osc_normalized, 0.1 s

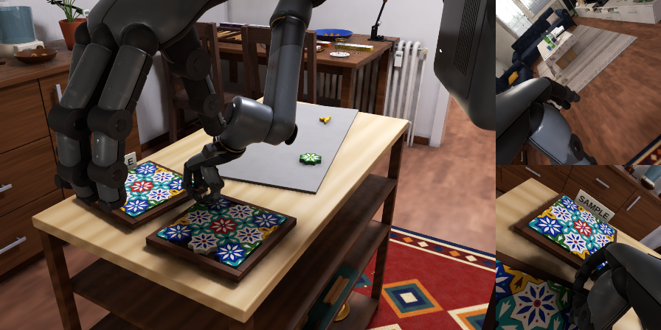R 551 -72 806, 1 10 -100, 83 -55 -4, 0, tips 17 35 108, 24 52 110, 6 45 63, -14 43 56. L 429 443 1162, 0 1 -100, -49 -87 0, 96, tips 17 13 122, 29 -106 123, 6 -107 125, -18 -107 121. Base. Camera 315 716 1285, 16 -89 -44, -99 -17 -1

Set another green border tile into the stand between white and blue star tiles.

[0.002, 0.001, -0.004, 0.000, 0.000, 0.000, 1.00, 0.000, 0.000, 0.000, 0.000, 0.000, 0.000, 0.000, 0.000, 0.000, 0.000, 0.000, 0.000, 0.000, 0.000, 0.000, 0.000, 0.000, 0.000, -1.00, 0.000, 0.000, 0.000, 0.000, 0.000, 0.000, 0.000, 0.000, 0.000, 0.000, 0.000, 0.000, 0.000, 0.000, 0.000]
